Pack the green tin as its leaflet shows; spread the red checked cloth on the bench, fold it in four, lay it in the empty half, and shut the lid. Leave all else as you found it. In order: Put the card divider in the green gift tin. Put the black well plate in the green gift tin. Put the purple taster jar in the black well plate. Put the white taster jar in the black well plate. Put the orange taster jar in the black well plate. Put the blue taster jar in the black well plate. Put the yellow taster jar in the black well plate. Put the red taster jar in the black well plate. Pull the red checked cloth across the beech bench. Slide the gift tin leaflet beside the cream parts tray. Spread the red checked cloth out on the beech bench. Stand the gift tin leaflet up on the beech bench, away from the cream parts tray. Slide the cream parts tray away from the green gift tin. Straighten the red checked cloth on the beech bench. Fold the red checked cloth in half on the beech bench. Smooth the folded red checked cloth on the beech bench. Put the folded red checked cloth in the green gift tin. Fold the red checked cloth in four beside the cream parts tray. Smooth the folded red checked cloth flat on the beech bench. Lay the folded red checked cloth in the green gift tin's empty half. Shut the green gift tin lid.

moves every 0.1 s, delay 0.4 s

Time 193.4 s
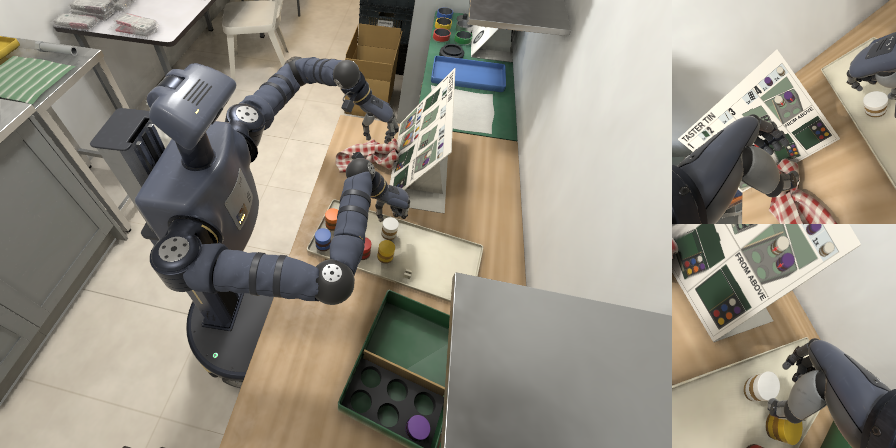C554 R541725425503599486598500521032t515514624i515580625m506543574r490541566l479539559e497680347 L531698480500600500401500516040t515481624i521426625m504425625r488425622l472423609e466683545

R500512500
hold
hold
hold
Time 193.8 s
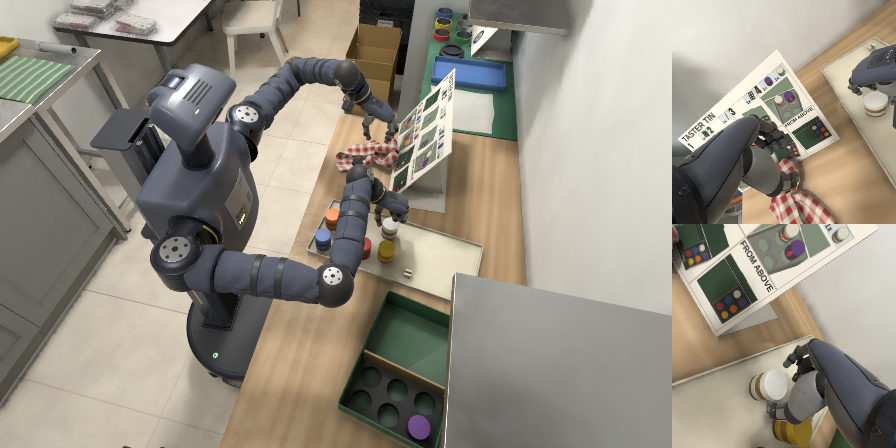C554 R541732424503599486598500521038t515510624i515583625m506543574r490541566l479539559e497684347 L531698480500600500401500516040t515481624i521426625m504425625r488425622l472423609e466683545

Rt500506500i500495500
hold
Ri500495500
Rt500504500i500495500
Ri500495500
Rt500503500i500495500
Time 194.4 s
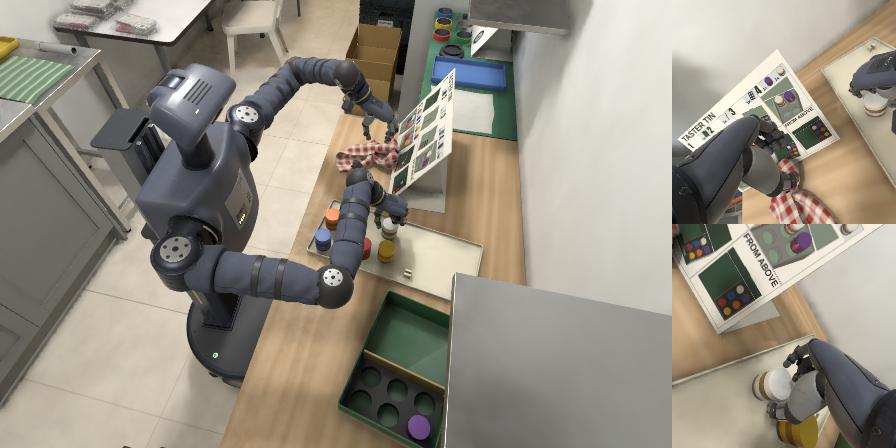C554 R541734424503599486598500521036t515511624i515583625m506543574r490541566l479539559e497685347 L531698480500600500401500516040t515481624i521426625m504425625r488425622l472423609e466683545

Ri501497500r500500499
Rt500507499i501493499m500500498r500500498l500500498
Rt501511498i502489498m500500497r500500497
Ri501489498m500500497r500500497l501500497
Rt501512498i501488498m500500497r500500497
Rm500500497r500500497l501500498
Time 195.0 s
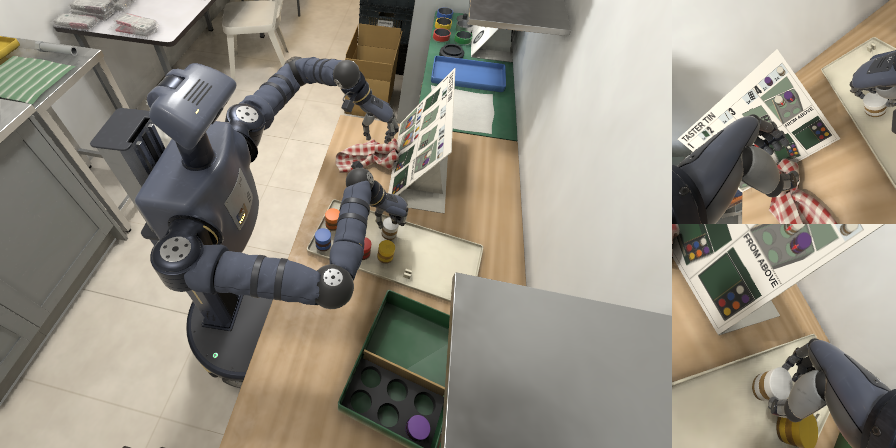C554 R541734424503599486598500521028t515516624i515576626m506543574r490541566l479539559e497685347 L531698480500600500401500516040t515481624i521426625m504425625r488425622l472423609e466683545

Rm500500497r500500497l500500498
Rm500500497r500500497l500500498
hold
Rm500500497r500501497l500501498
R500495500
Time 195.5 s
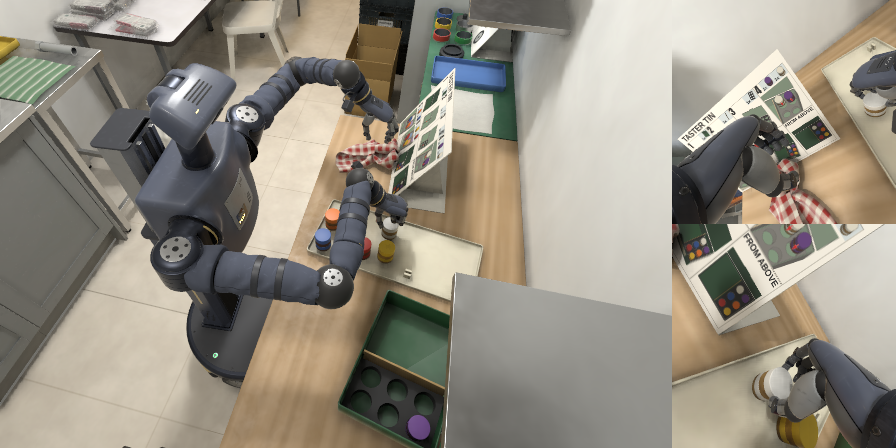C554 R541734424503599486598500521027t515517624i515575625m506543569r490540561l479539556e497685347 L531698480500600500401500516040t515481624i521426625m504425625r488425622l472423609e466683545

R500486500
R500474500m500501498r499501499l500501499e501483501
R499464500e501479500
R499462500e500478501
R499469500m500501499r500501499l500501499
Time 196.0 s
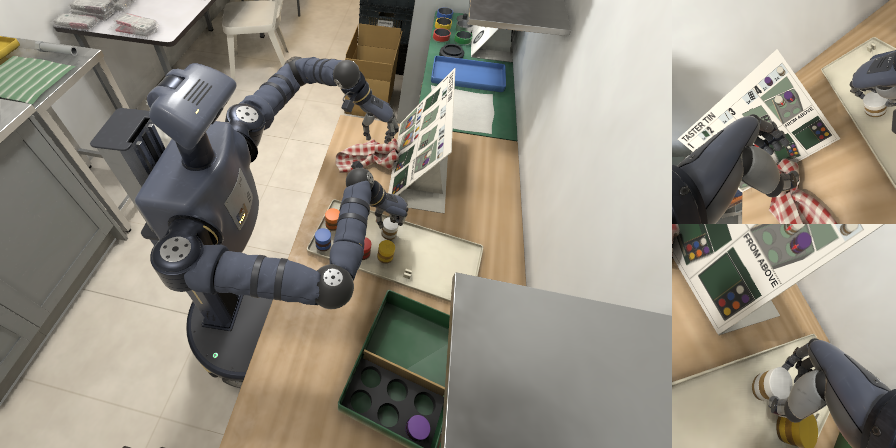C554 R541733424503599486598500521027t515517624i515575625m506543565r491541558l479540553e497685347 L531698480500600500401500516040t515481624i521426625m504425625r488425622l472423609e466683545

R500481500
R500492500
R500498500
hold
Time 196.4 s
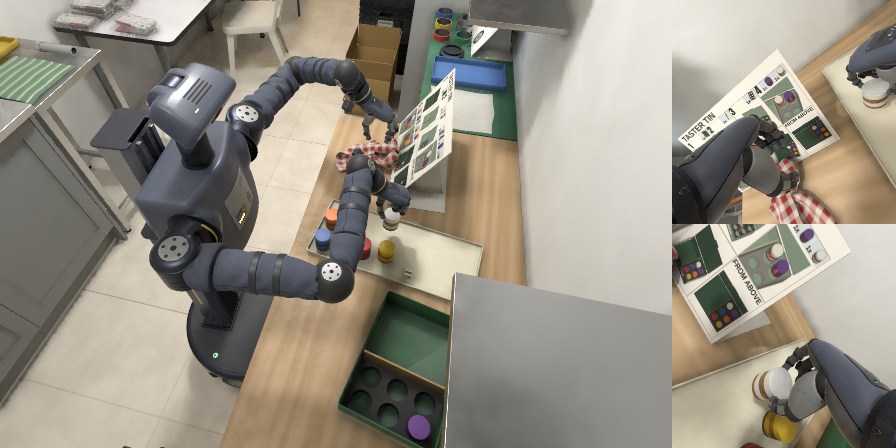C554 R541720424503599486598500521027t515517624i515575625m506544563r490542557l478541552e497677347 L531698480500600500401500516040t515481624i521426625m504425625r488425622l472423609e466683545

hold
R500499488
R500499475
R500498460
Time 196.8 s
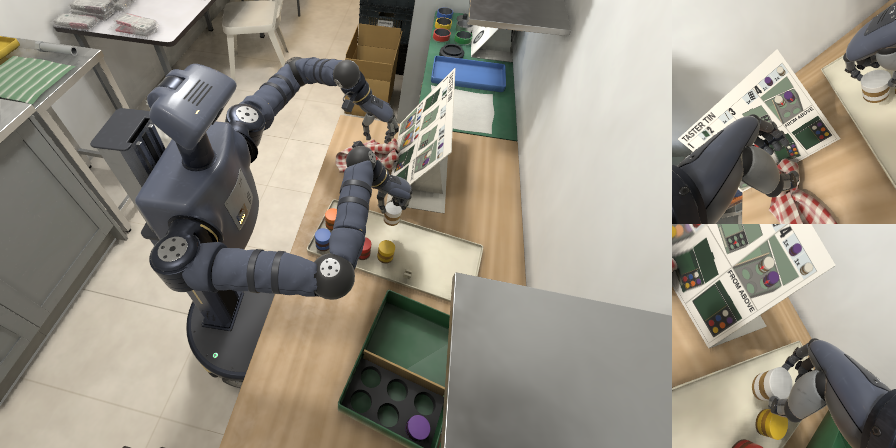C554 R541715424503599486598500521027t515517624i515575625m506545562r490543556l478542551e497675347 L531698480500600500401500516040t515481624i521426625m504425625r488425622l472423609e466684545

R501496451
R503494446e484499453
R504493446e481498454
R505492446e479498457
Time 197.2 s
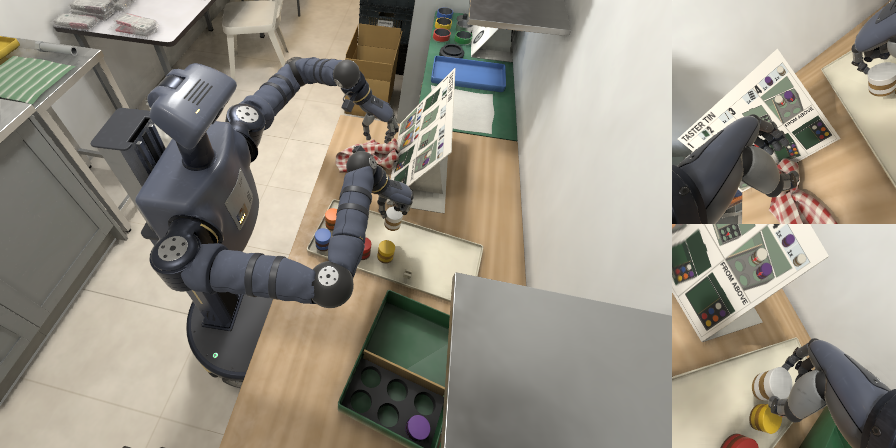C554 R541715418503599486598500521027t515517624i515575625m506545562r490543556l478542551e496675342 L531698480500600500401500516040t515481624i521426625m504425625r488425622l472423609e466684545

R505493446e477499460
R505493446
R505494446
R505496446
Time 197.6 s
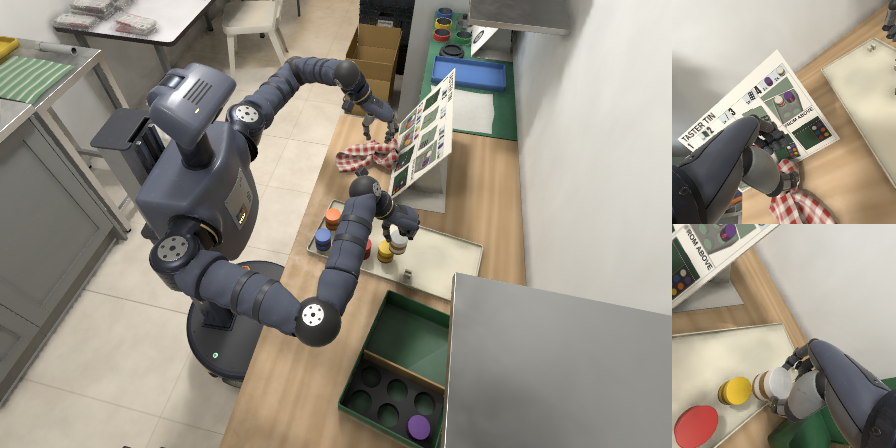C554 R542712395503599486598499521027t515517624i515575625m506545562r490543556l478542551e490675323 L531698480500600500401500516040t515481624i521426625m504425625r488425622l472423609e466683545

R505498445
R505499445e471501472
R505499445e471501475 Le499498500
R505500446e473504478
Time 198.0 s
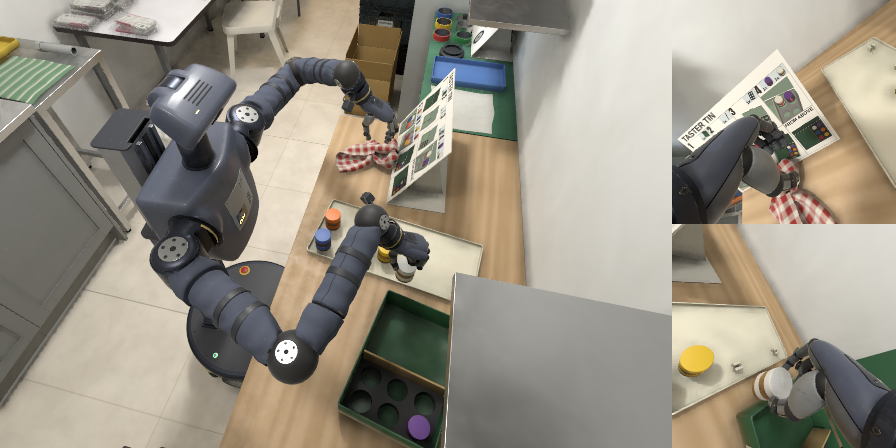C554 R545710372503599486598500521027t515517624i515575625m506545562r490543556l478542551e479676306 L531698480500600500401500516040t515481624i521426625m504425625r488425622l472423609e466684545

R504501446e475503482
R504503445e475504483
R505501445e476502486
R505501446
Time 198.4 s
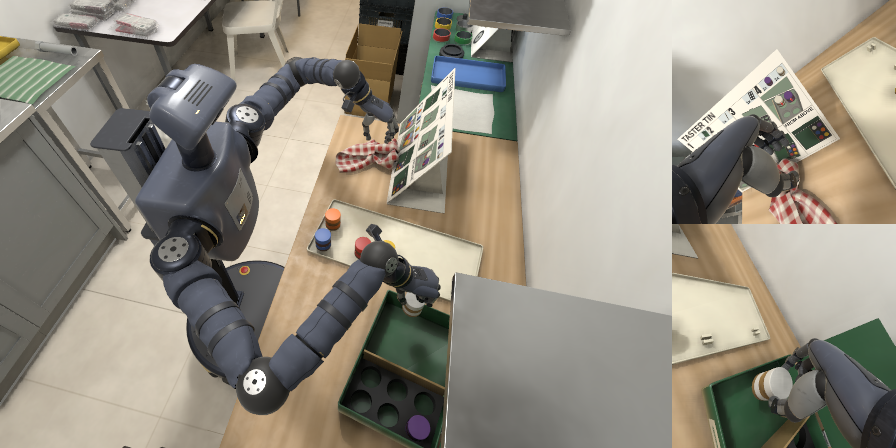C554 R547709348503599486598500521027t515517624i515575625m506545562r490543556l478542551e467677294 L531698480500600500401500516040t515481624i521426625m504425625r488425622l472423609e466684545

R504501446
R504502446
R504506449
R503517464
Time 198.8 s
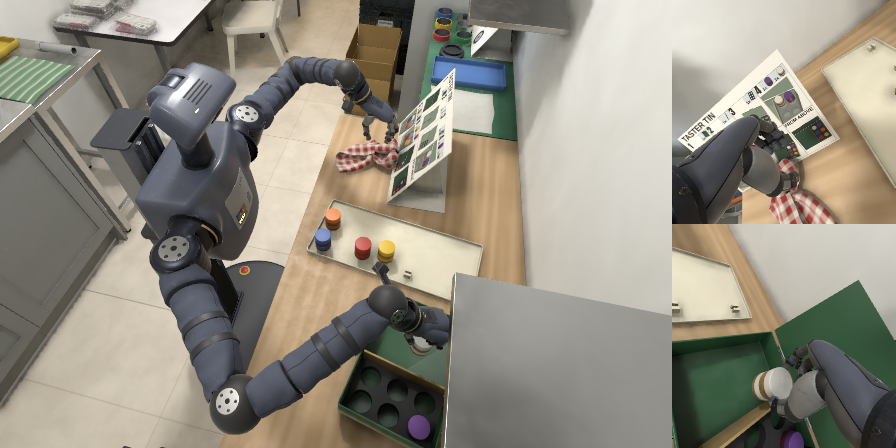C554 R549711325503599486598500521027t515517624i515575625m506545562r490543556l478542551e457678287 L531698480500600500401500516040t515481624i521426625m504425625r488425622l472423609e466683545

R502527481500500499500
R501530494
R500524499
R499513500
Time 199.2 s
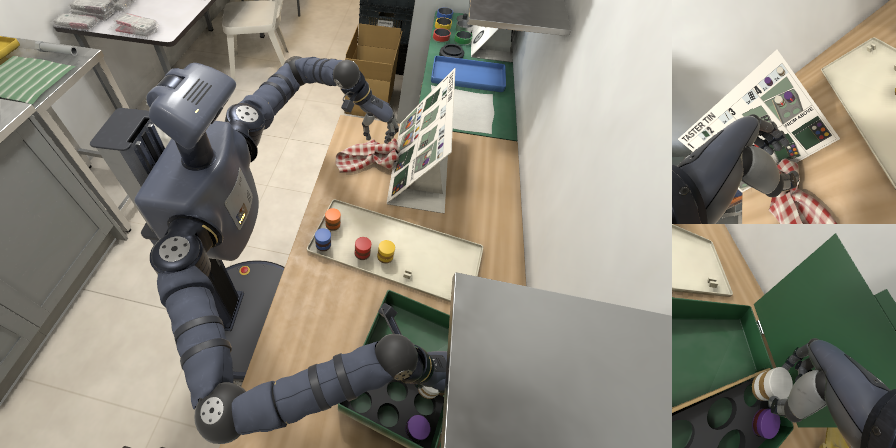C554 R551713303503599486598500521027t515517624i515575625m506545562r490543556l478542551e451680284 L531698480500600500401500516040t515481624i521426625m504425625r488425622l472423609e466683545

R499504500
hold
hold
R500504500e501498500
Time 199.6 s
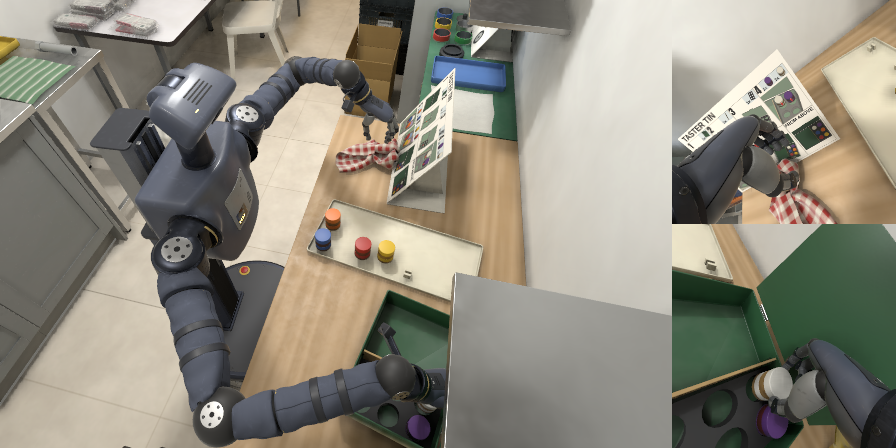C554 R551724300503599487598500521027t515517624i515575625m506545562r490543556l478542551e449684283 L531698480500600500401500516040t515481624i521426625m504425625r488425622l472423609e466683545

R500509500e501499500
R500513500
R500516500
R500517500
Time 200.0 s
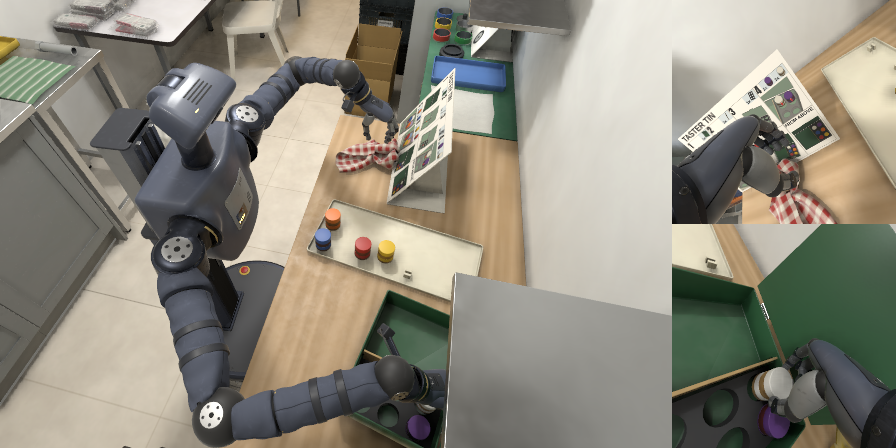C554 R551724300504599486598499521027t515517624i515575625m506545562r490543556l478542551e448685283 L531698480500600500401500516040t515481624i521426625m504425625r488425622l472423609e466683545

R499515500
R499509500
hold
hold
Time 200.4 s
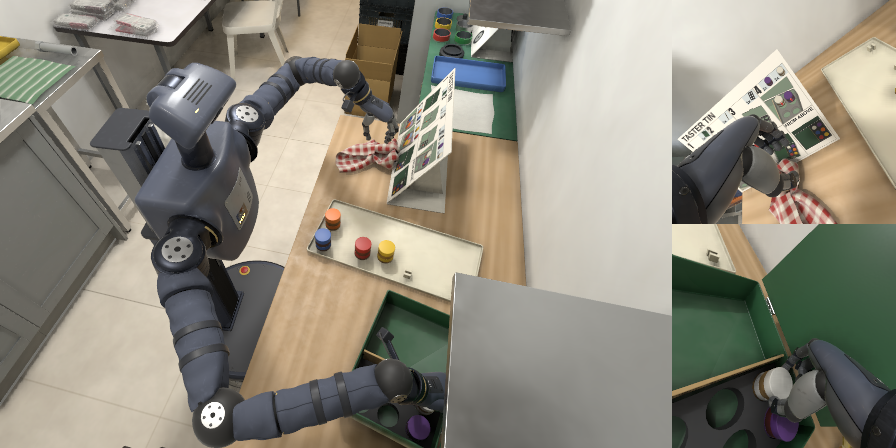C554 R551731300504599486598499521027t515517624i515575625m506545562r490543556l478542551e448686283 L531698480500600500401500516040t515481624i521426625m504425625r488425622l472423609e466683545

Rt501509499i501491499
Rt500503500i500497500
Rt500499500i500501500
Rt500498500i500502500
Rt500497500i500503500
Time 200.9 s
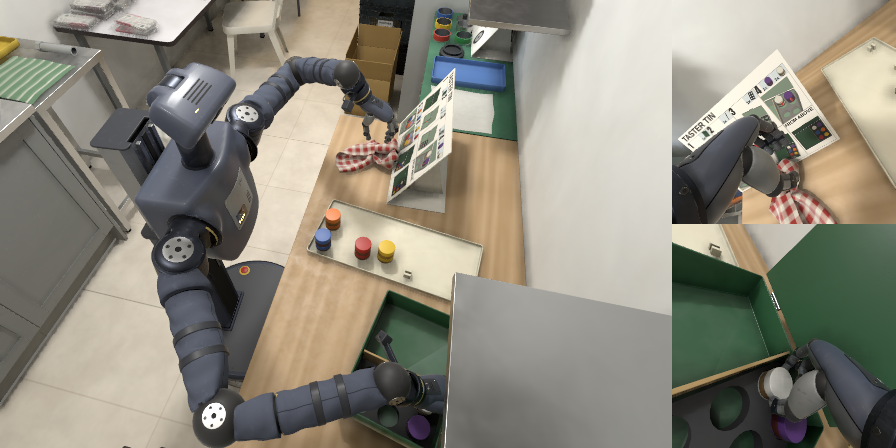C554 R551734300504599486598499521027t515518624i515575625m506545562r490543556l478542551e448687283 L531698480500600500401500516040t515481624i521426625m504425625r488425622l472423609e466683545

hold
Rt500499500m500500501r500500501l500500501
Ri500501500m500499505r500500503l500498503
Rm500498507r500499503l501497504
Rm500498508r500498507l500499504
R500498500m500500506l500500502
R500489500m500500504r500500504l500500502
R500478502r500500502
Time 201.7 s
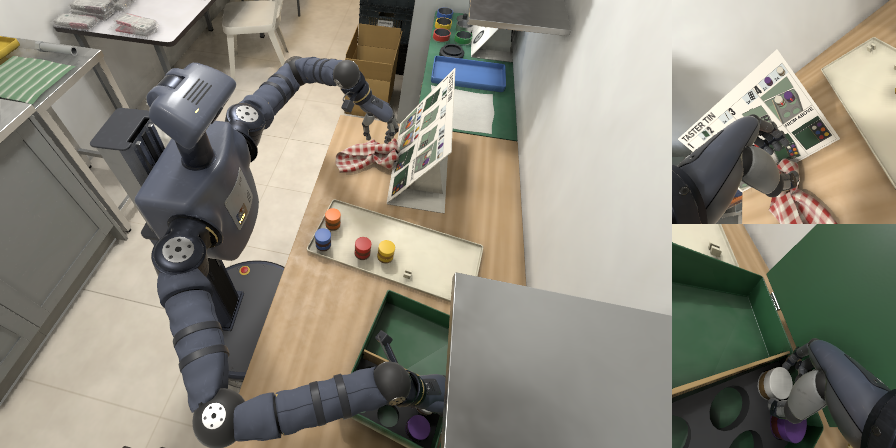C554 R551734300504599486598499521033t515514624i515579625m506545564r490542557l478542552e448687283 L531698480500600500401500516040t515481624i521426625m504425625r488425622l472423609e466683545

R498467507m500500502r500500502l500500502
R494463514501500501500
R488474529501501501500l500500502
R482489543l501500501e496493498
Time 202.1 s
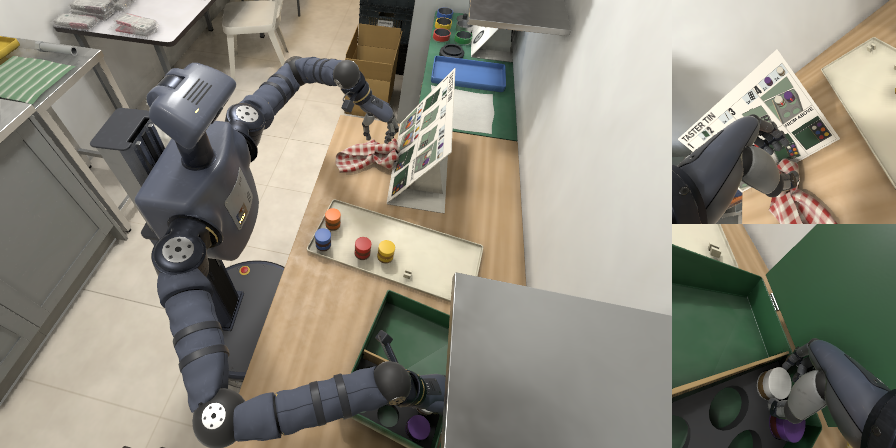C554 R551732300504599486598499521032t515514624i515579625m506543573r490541564l478540556e448686283 L531698480500600500401500516040t515481624i521426625m504425625r488425622l472423609e466683545

R480498550501502500500
R480499551l501499501
R480501552501501501500
R480500551501501501500
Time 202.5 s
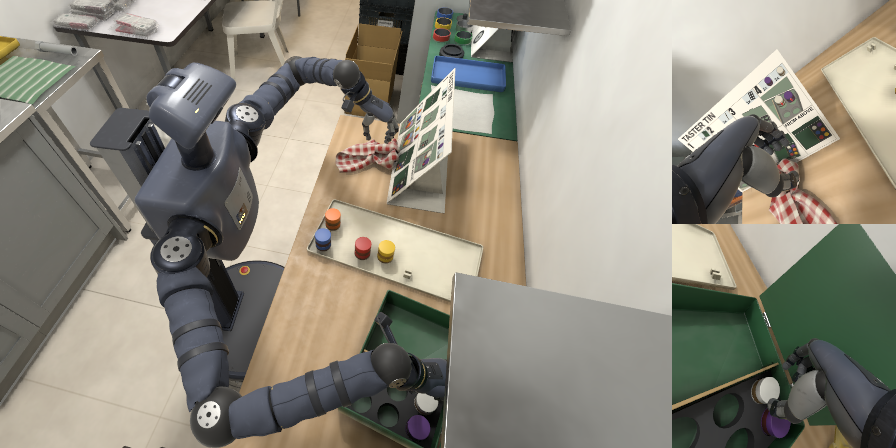C554 R548719306503599487598500521032t515514624i515579625m506543574r490541566l478540558e448683283 L531698480500600500401500516040t515481624i521426625m504425625r488425622l472423609e466683545

R479500550501502501500
R479499551e519496509
R480499551501501500500 Le500501500
R480499551501501500500
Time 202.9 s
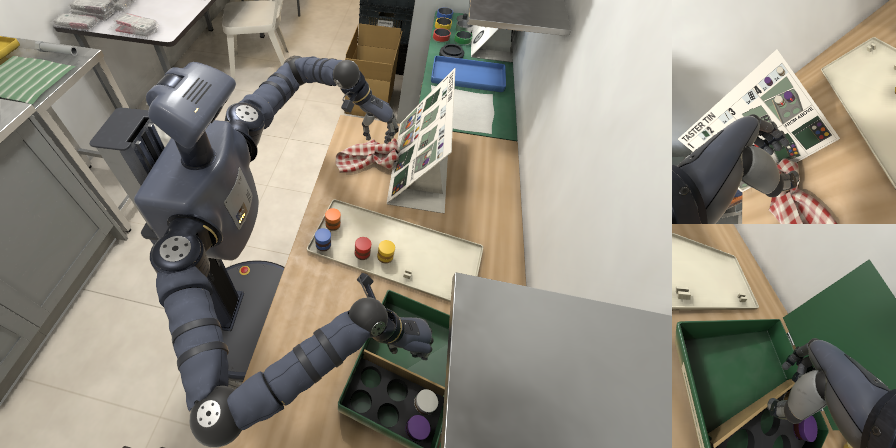C554 R540718328503599488598499518032t515514624i515579625m506543575r490540566l479539560e449682283 L531698480500600500401500516040t515481624i521426625m504425625r488425622l472423609e466683545

R480499551501502501500
R479501550
R480500550501501501500
R480499551501501500500
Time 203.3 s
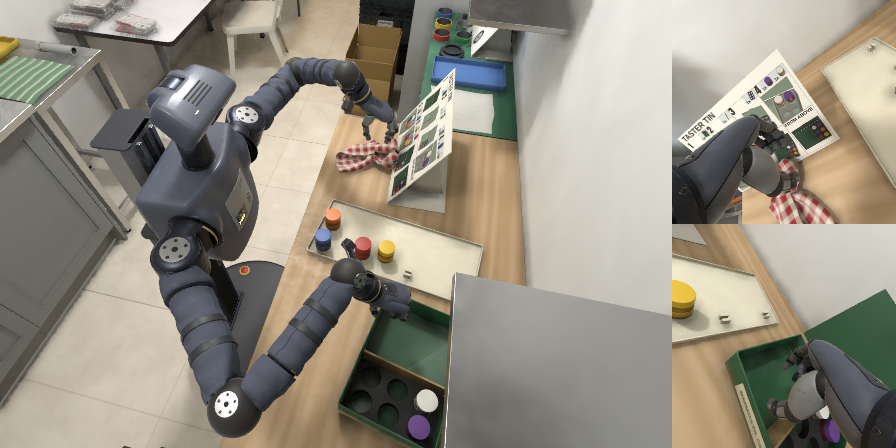C554 R531718350503599489599499516032t515514624i515579625m506543575r490540566l479539560e456681287 L531698480500600500401500516040t515481624i521426625m504425625r488425622l472423609e466684545

R479499551500502500500
R479499551500502500500
R480500551501501501500
R480500551501501501500e531496548
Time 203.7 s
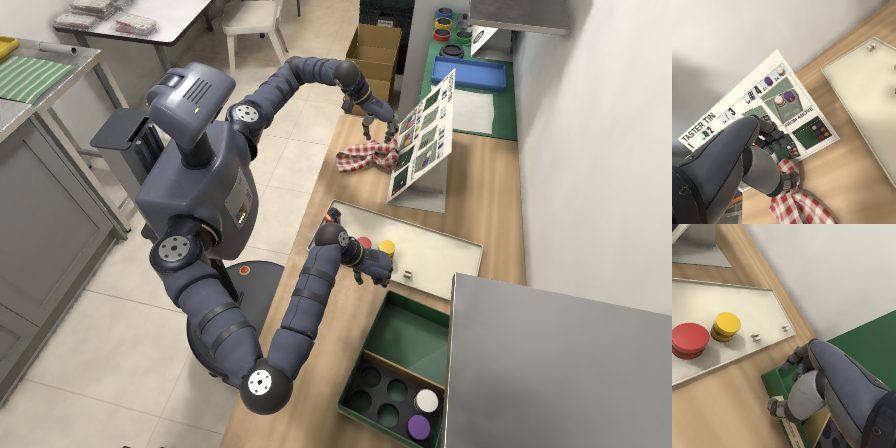C554 R522718371502600490599500514032t515514624i515579625m506543575r490540566l479539560e470680297 L531698480500600500401500516040t515481624i521426625m504425625r488425622l472423609e466683545

R479499551501501500500e527486551
R479499551501501500500e521470553 Le500501500
R479499551501502500500e515458555
R480501550e510465557
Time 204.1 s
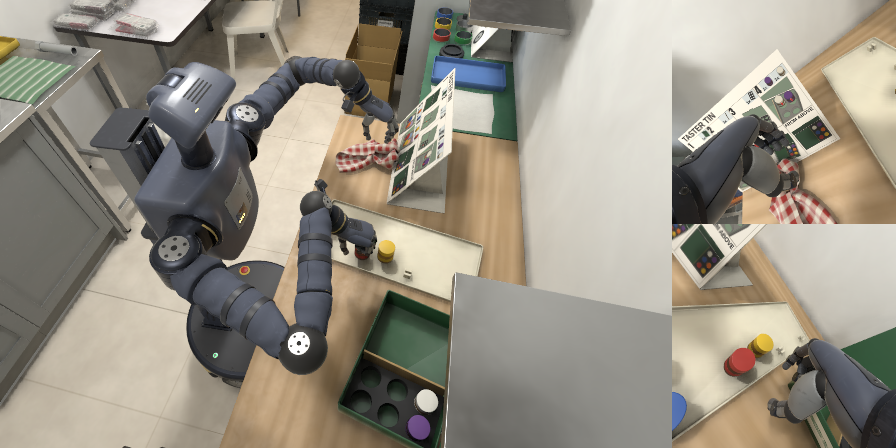C554 R513718393501600491599500511032t515514624i515579625m506543575r490540566l479539560e485680314 L531698480500600500401500516040t515481624i521426625m504425625r488425622l472423609e466683545

R481503547501501501500e507481554
R482510542501501501500e505493548
R489516527e503502532
R495519512e502509516
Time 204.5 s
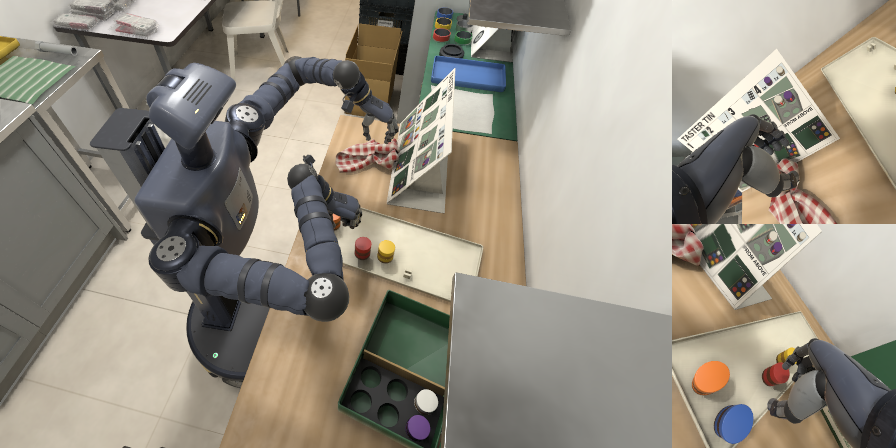C554 R504718415501600492600500509032t515514624i515579625m506543575r490540566l479539560e494669337 L531698480500600500401500516040t515481624i521426625m504425625r488425622l472423609e466684545

R499513503e501507505
hold
hold
hold
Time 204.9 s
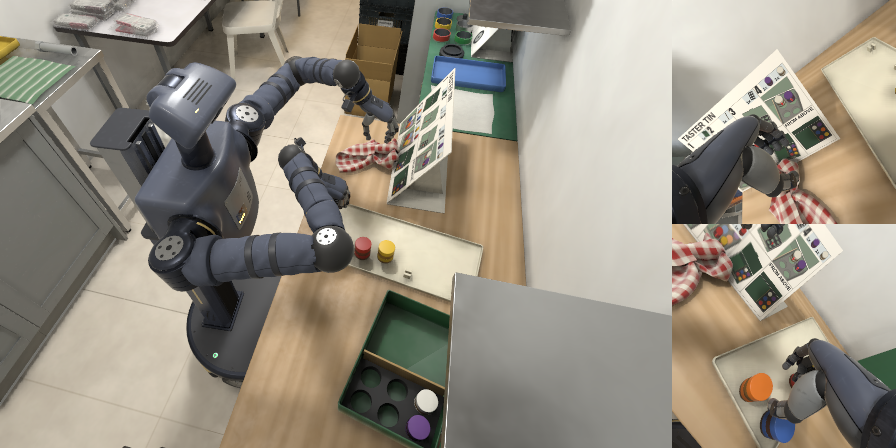C554 R497722433501600492600500508032t515514624i515579625m506543575r490540566l479539560e496664357 L531698480500600500401500516040t515481624i521426625m504425625r488425622l472423609e466683545

hold
R500508499t500496500i500504500
R500517499
R499521500e503520500
